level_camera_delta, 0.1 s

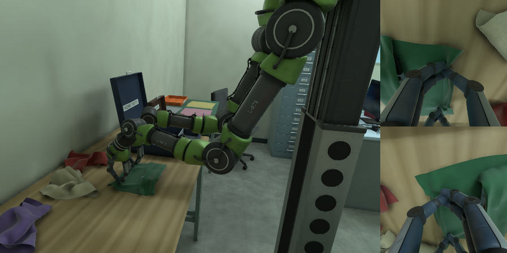R -236 507 983, -1 100 -4, 98 1 -17, 0, tips 0 -1 145, 12 2 146, -12 2 147. L -260 509 842, 0 100 3, -99 -1 17, 0, tips 0 7 145, 12 -5 146, -12 -3 147. Base. Camera 1356, 1 31 95, 100 -5 0

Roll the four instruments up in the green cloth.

R509481499501500504500t500521488i500486493m500481490 L509481499501500504500t500478488i500516492m500518491 B500500500
